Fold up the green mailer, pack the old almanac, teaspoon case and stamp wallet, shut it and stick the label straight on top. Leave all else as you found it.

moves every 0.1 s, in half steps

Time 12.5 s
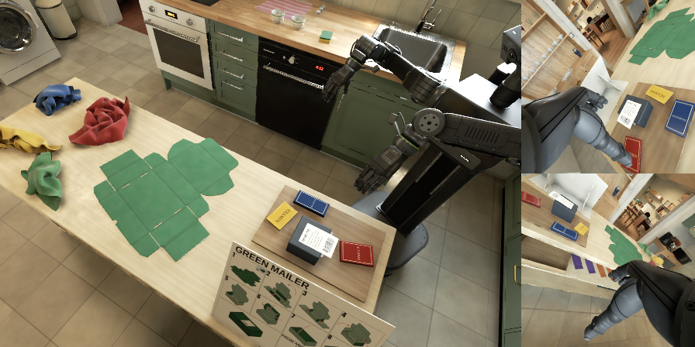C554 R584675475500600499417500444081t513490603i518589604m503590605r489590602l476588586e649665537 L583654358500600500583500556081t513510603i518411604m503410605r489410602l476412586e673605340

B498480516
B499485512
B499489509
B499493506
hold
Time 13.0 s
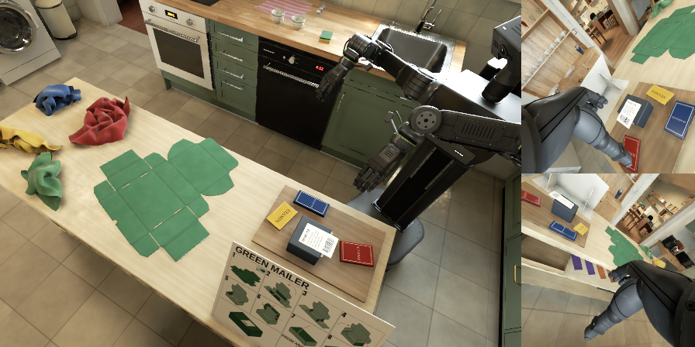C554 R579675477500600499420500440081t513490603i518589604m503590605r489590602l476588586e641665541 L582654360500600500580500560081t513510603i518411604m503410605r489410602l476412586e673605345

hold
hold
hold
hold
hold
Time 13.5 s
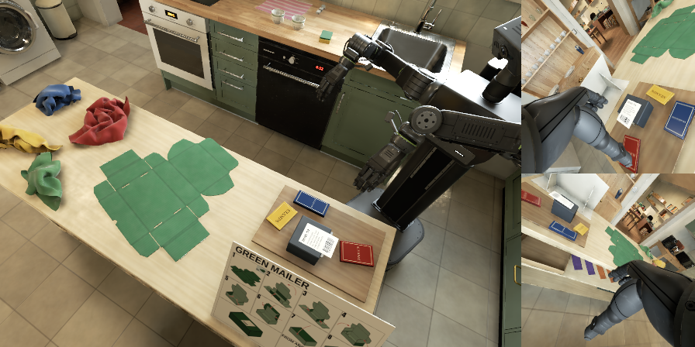C554 R579675477500600499420500440081t513490603i518589604m503590605r489590602l476588586e641665541 L582654360500600500580500560081t513510603i518411604m503410605r489410602l476412586e673605346

B500498501
B501494502
B502490503
B503485504
B504480506
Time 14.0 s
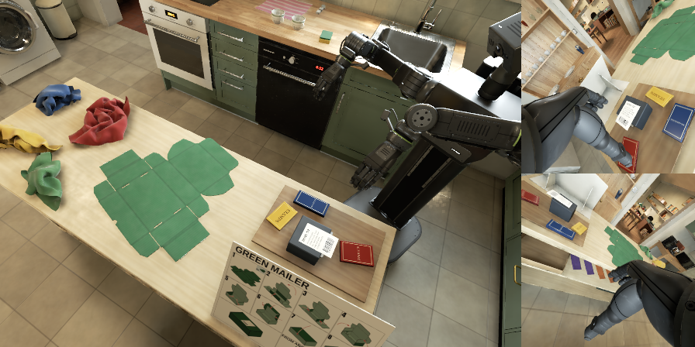C554 R575675479500600499421500439081t513490603i518589604m503590605r489590602l476588586e637665544 L580654362500600500579500561081t513510603i518411604m503410605r489410602l476412586e670605348

B506476507
B507472508
B507468510
B507464511
B509461512
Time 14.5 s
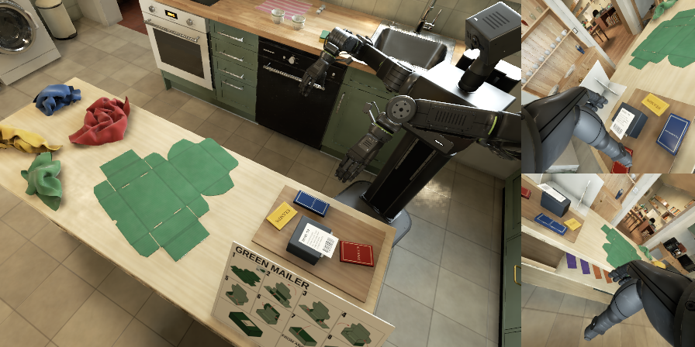C554 R560675485500600499423500436081t513490603i518589604m503590605r489590602l476588586e621665552 L569654369500600500577500563081t513510603i518411604m503410605r489410602l476412586e661605358

B510457513
B510453514
B511450515
B512448516
B513445517
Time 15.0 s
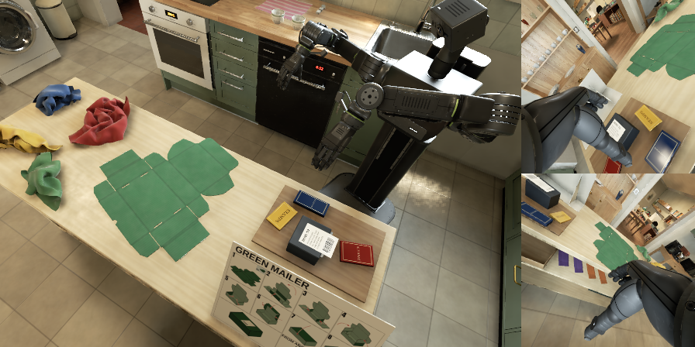C554 R536675495500600499426500432081t513490603i518589604m503590605r489590602l476588586e595665564 L552654379500600500574500568081t513510603i518411604m503410605r489410602l476412586e645605372

B513442518
B513440518
B514438518
B515437519
B515436520
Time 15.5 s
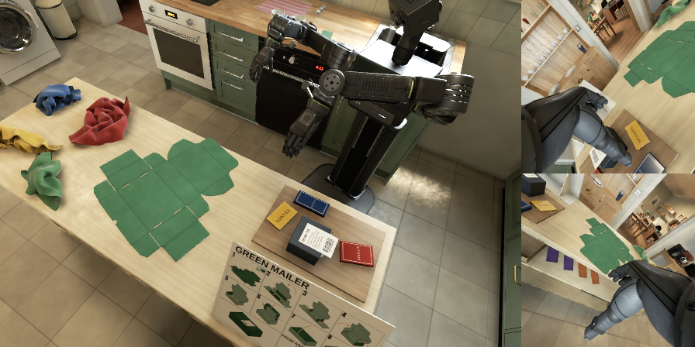C554 R506675504500600499431500427081t513490603i518589604m503590605r489590602l476588586e560665577 L530654390500600500569500573081t513510603i518411604m503410605r489410602l476412586e624605390

B515435520
B515433520
B515433520
B515433520
B515434520
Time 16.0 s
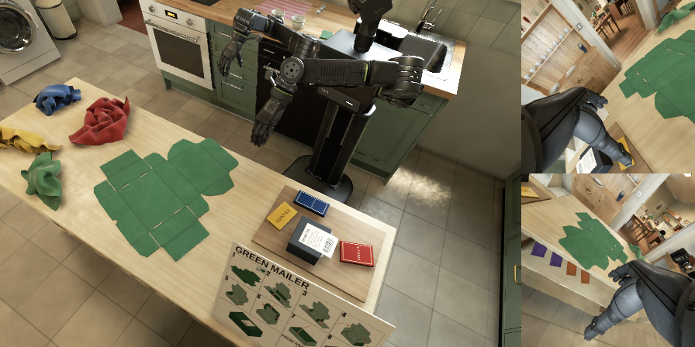C554 R476675512500600499437500423081t513490603i518589604m503590605r489590602l476588586e521665590 L508654400500600500564500577081t513510603i518411604m503410605r489410602l476412586e599605407

B515434520
B515435520
B515436520
B514438519
B514439518
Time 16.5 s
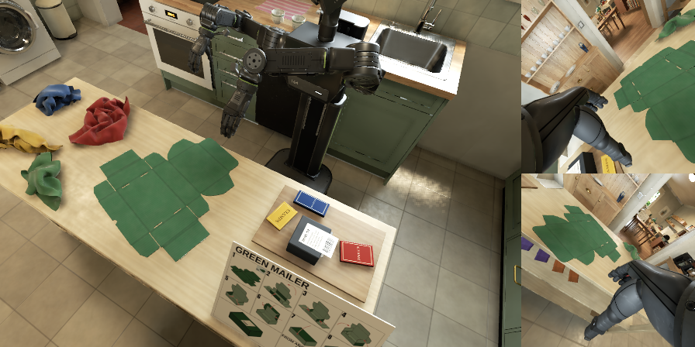C554 R441675518500600499443500418081t513490603i518589604m503590605r489590602l476588586e483665598 L481654408500600500557500582081t513510603i518411604m503410605r489410602l476412586e574605422

B513441517
B513444517
B512447517
B511449516
B511452514
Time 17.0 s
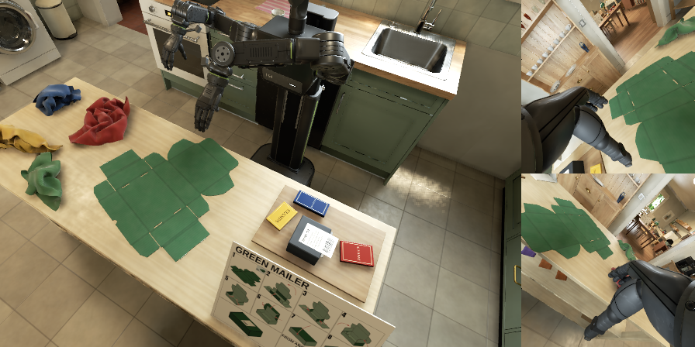C554 R413675521500600499448500414081t513490603i518589604m503590605r489590602l476588586e449665604 L460654414500600500552500586081t513510603i518411604m503410605r489410602l476412586e552605433

B510455513
B509459512
B508462512
B508466510
B507471509
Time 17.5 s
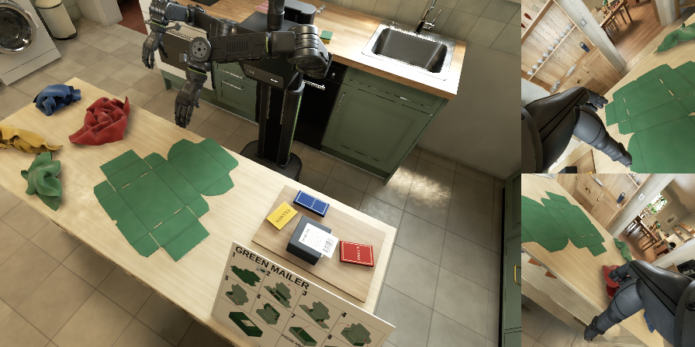C554 R393675522500600499452500412081t513490603i518589604m503590605r489590602l476588586e425665606 L445654417500600500548500588081t513510603i518411604m503410605r489410602l476412586e535605441

B505475508
B504479507
B504483505
B503488503
B502492502
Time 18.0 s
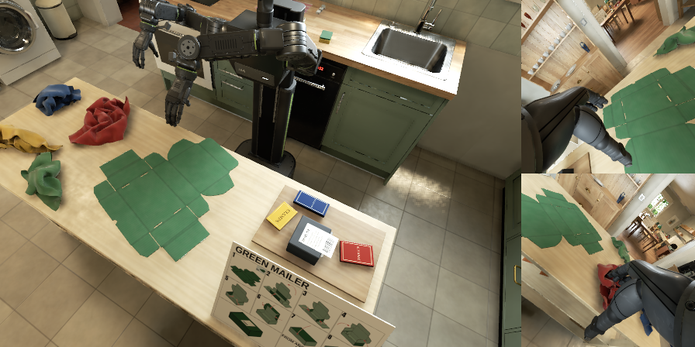C554 R384675522500600499454500411081t513490603i518589604m503590605r489590602l476588586e413665607 L438654418500600500546500589081t513510603i518411604m503410605r489410602l476412586e526605444

hold
hold
hold
Lt503499501i500498499
Lt526483502i501492496m500494499r500498499
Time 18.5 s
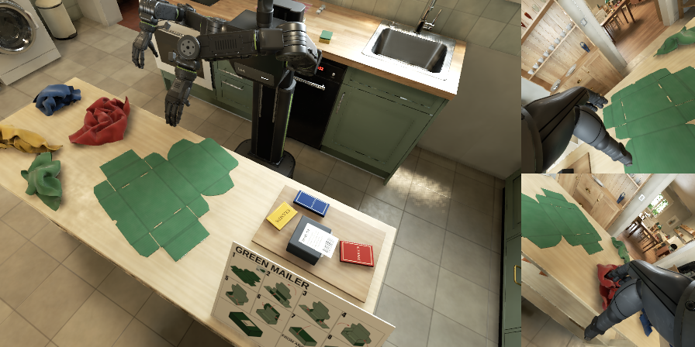C554 R384675522500600499454500411081t513490603i518589604m503590605r489590602l476588586e412665607 L438654418500600500546500589081t515509604i518411604m503410605r489410602l476412586e526605444

Lt547457492i503479488m500485496r499490496l498497498
Lt546434476i504472481m500471489r498483493l495494496
Lt518424462i504476481m500472487r496473483l492488490
Lt492441466m500481488l492487488
Lt482467481m500490491l495492492
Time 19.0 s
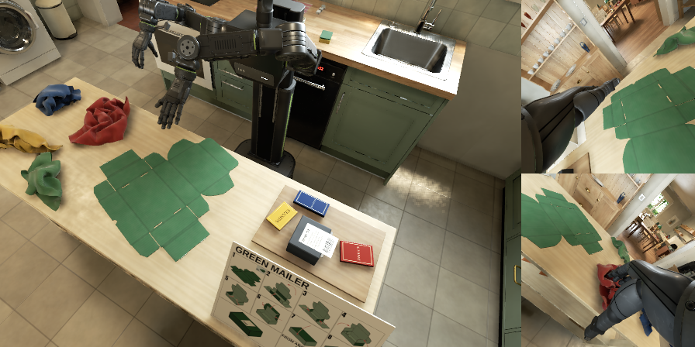C554 R384675522500600499454500411081t513490603i518589604m503590605r489590602l476588586e412665607 L438654418500600500546500589034t563427570i522384587m503378592r486383587l469402578e525605444

Lm500494493r499495495
Lt491495498l499498498
Rt503501501i500502499 Lr500499498l499498498
Rt526517502i501508496m500506499r500502499 Lr500498498
Rt547543492i503521488m500515496r499510496l498503498 Lt499499500l500498498
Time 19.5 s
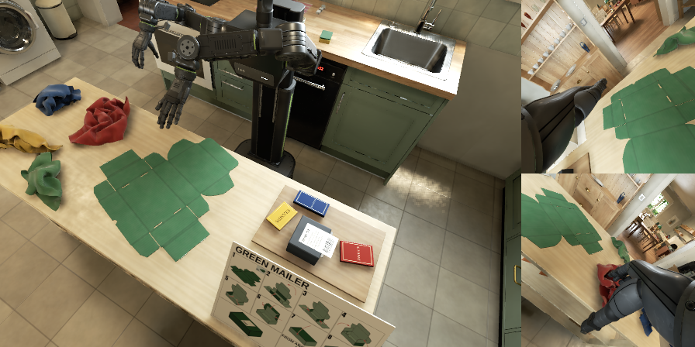C554 R384675522500600499454500411081t528497605i518591603m503593605r489591602l476588586e412665607 L438654418500600500546500589024t547413563i522383586m503372585r485379583l466397572e525605444

Rt546566476i504528481m500529488r498517493l495508494 Lt500499499r500499498
Rt518576462i504524481m500529486r496527483l492513489 Lr500499498l500499498
Rt492559466m500519488l492514486
Ri501506494m500509492l494509490 Lr500498498
Rm501506494r499505494l497504495 Ll500499499
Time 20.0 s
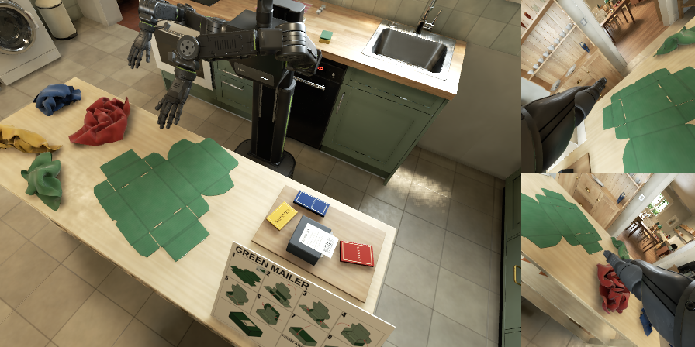C554 R384675522500600499454500411026t553583564i522618585m503625589r485620584l467601575e412665607 L438654418500600500546500589023t547412562i522383585m503372585r485379583l467397572e525605444

Rt491505498i500503497m501504496
Ri500502497 Lr500498498l500499499
Rt497502499i500502497 L501504506507498503500i500497497l499499498
L498512515517496508500e500506496
L493522528530492514500i500497497e502508492
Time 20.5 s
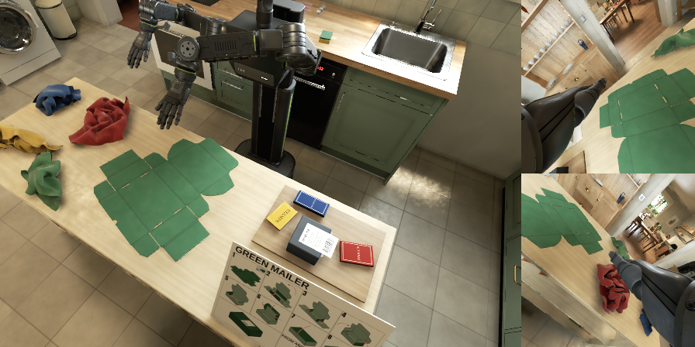C554 R384675522500600499454500411024t547587563i522619584m504628586r485621582l467601574e412665607 L437656420497600506545496589024t547412562i522380583m503372585r485377581l466397572e526605444

L490530541543486520500i500498497l500499499e505510490
Rt499500500l500502498 L484532554559478527500i500498497l500499499e508514483
L479530565574470532500i500498498e511518479
Rl500502498 L474522572587460535500l500499498e513524476
Rl500502498 L470512573601450539500e517528473
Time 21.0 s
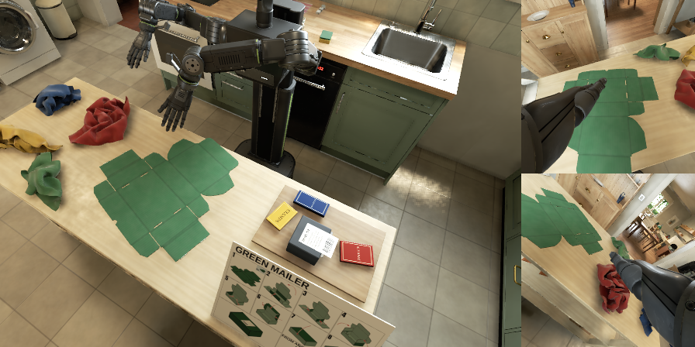C554 R384675522500600499454500411024t546587563i522619584m504628586r485622582l467603572e412665607 L431662435469580551531458585025t547412562i522379581m503372585r485378581l466397572e528608440

Rl499502498 L465496566615438538500i500499498e520532471
L462482549627426535500i500500499l500499499e521536469
L463468523636414531500i500501501l500499499e522538468
Rl500499500 L466464490647404525500e527540467
Rl500499501 L474470457653396516500l500499498e530542468
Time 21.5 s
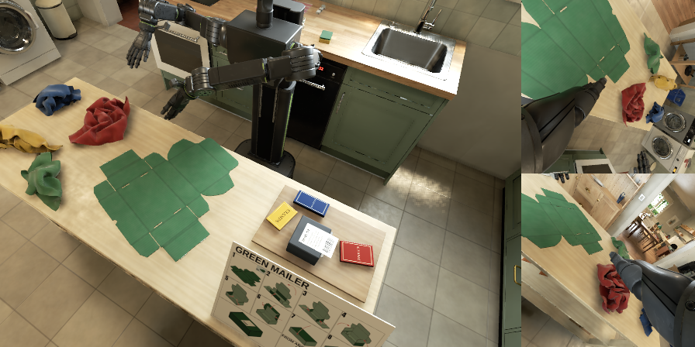C554 R384675522500600499454500411024t546587562i522619583m504628586r485622582l466604571e412665607 L420654441417502556512403522025t547412562i522379581m503372585r485378581l467396571e533615434

L485486422660388508500e530544468
Rl500500501 L501514394664384500500e531548470
L521548377667382493500l500499499e532548471
L542584373666382487500
L565616385662382480500
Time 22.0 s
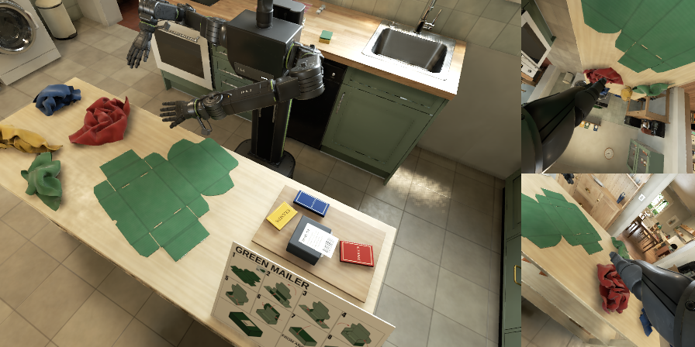C554 R384675522500600499454500411024t546587562i522619583m504628586r485622582l466603572e412665607 L423662413411496454540443428025t547412562i522379581m503372585r485378581l467396571e540625427

L586634400656382475500l499499498
L602634418645384472500e532528487
L613618435630386472500
L619598453615390469500l500499499
L618574470602398468500l500499499
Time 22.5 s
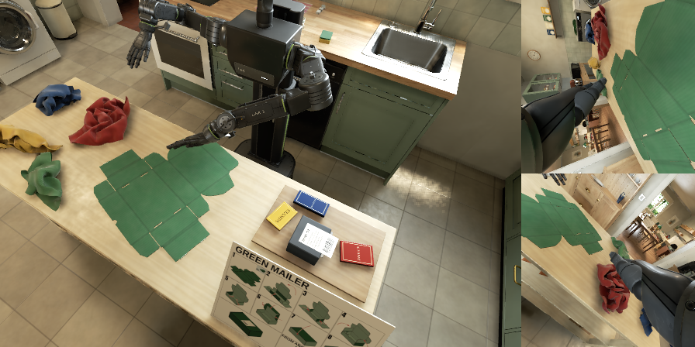C554 R384675522500600499454500411024t546587563i522619583m504628586r485622582l466603572e412665607 L448692397477576439593498462025t547412562i522379581m503372585r485378581l466397572e548632424

L609554490592408470500
L597538509581420471500l500499499e522496501
L581526521569432474500e515492502
L565516526559446478500e513494502
L551508525547458481500
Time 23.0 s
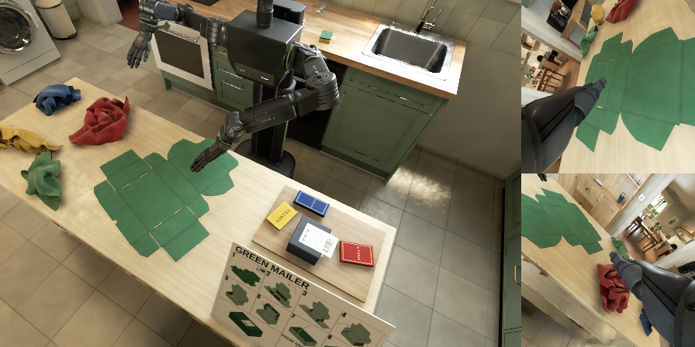C554 R384675522500600499454500411024t546587563i522620583m504628586r485622582l466603572e412665607 L469701401516598490598485514025t547412562i522379581m503372585r485378581l466396571e553632424

L537502522534470486500
L524500516521482492500
hold
hold
hold
hold
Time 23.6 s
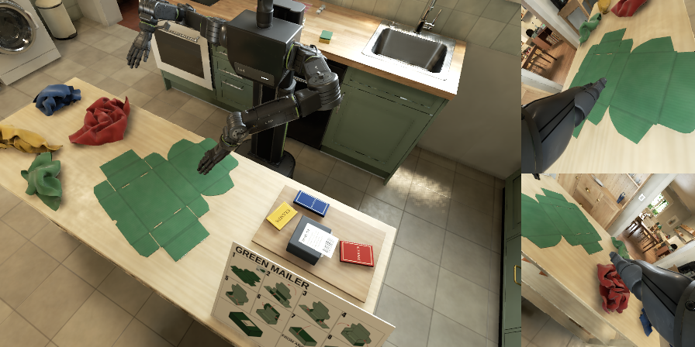C554 R384675522500600499454500411024t546587563i522620582m504628586r485622582l466603572e412665607 L472702404521598505595478522025t547412562i522379581m503372585r485378581l466396570e555632424

hold
L503498501
L503496501
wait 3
Ri500502498
hold
R500502500498500497500i500502497
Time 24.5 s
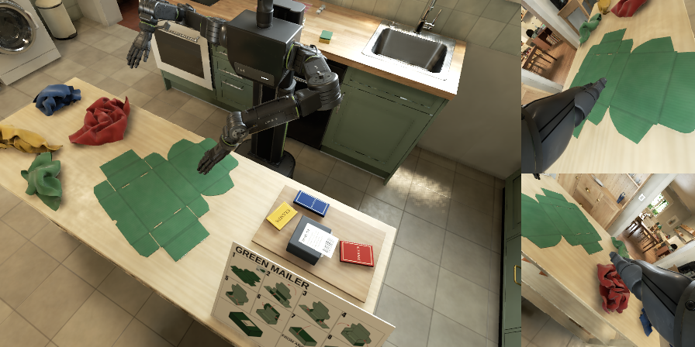C554 R384675522500600499454500411025t546587562i522621581m504628586r485622582l466603572e412665607 L472701404521598505595479522025t547412562i522379581m503372585r485378581l466396570e555632424

R494506499495502496500i500501499e498514497
R490512495492502491500i500499501e495526491
R486520492490502487500e494534487
R481526488488502484500i500499501e495540484
R478534483484504482500e496548479
